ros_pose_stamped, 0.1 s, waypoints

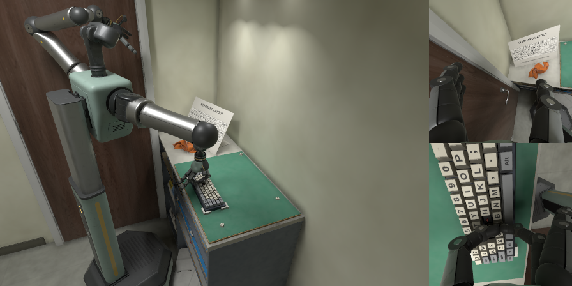R 332 -348 50, -5 1 -100, -93 35 5, 0, tips 0 -9 130, 23 98 133, 0 6 131, -23 98 133. L 328 244 675, 75 16 -64, -17 -89 -41, 126, tips 0 76 145, 23 -74 147, 0 -74 147, -23 -74 147. Base. Camera -322 -1169 871, 59 64 -48, 74 -67 2
right_pose: {position: {x: 0.3322, y: -0.3484, z: 0.0498}, orientation: {x: 0.568, y: -0.822, z: -0.020, w: 0.018}}
right_gripper: {position: 0.0000}
right_thumb: {thumb_x: 0.0000, thumb_y: -0.0090, thumb_z: 0.1295}
right_index: {index_x: 0.0230, index_y: 0.0982, index_z: 0.1330}
right_middle: {middle_x: 0.0000, middle_y: 0.0063, middle_z: 0.1313}
right_ring: {ring_x: -0.0230, ring_y: 0.0982, ring_z: 0.1330}
left_pose: {position: {x: 0.3277, y: 0.2441, z: 0.6746}, orientation: {x: -0.891, y: 0.166, z: -0.392, w: 0.160}}
left_gripper: {position: 0.1261}
left_thumb: {thumb_x: 0.0000, thumb_y: 0.0757, thumb_z: 0.1449}
left_index: {index_x: 0.0230, index_y: -0.0741, index_z: 0.1465}
left_middle: {middle_x: 0.0000, middle_y: -0.0741, middle_z: 0.1465}
left_ring: {ring_x: -0.0230, ring_y: -0.0741, ring_z: 0.1465}
base: {forward: 0.0000, left: 0.0000, turn_left: 0.000}

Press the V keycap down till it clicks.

right_pose: {position: {x: 0.3321, y: -0.3480, z: 0.0453}, orientation: {x: 0.566, y: -0.824, z: -0.023, w: 0.019}}
right_thumb: {thumb_x: 0.0000, thumb_y: -0.0070, thumb_z: 0.1275}
right_index: {index_x: 0.0230, index_y: 0.1012, index_z: 0.1310}
right_middle: {middle_x: 0.0000, middle_y: 0.0023, middle_z: 0.1283}
right_ring: {ring_x: -0.0230, ring_y: 0.1012, ring_z: 0.1310}
left_pose: {position: {x: 0.3284, y: 0.2435, z: 0.6746}, orientation: {x: -0.892, y: 0.163, z: -0.391, w: 0.158}}
base: {forward: -0.0010, left: 0.0000, turn_left: 0.000}
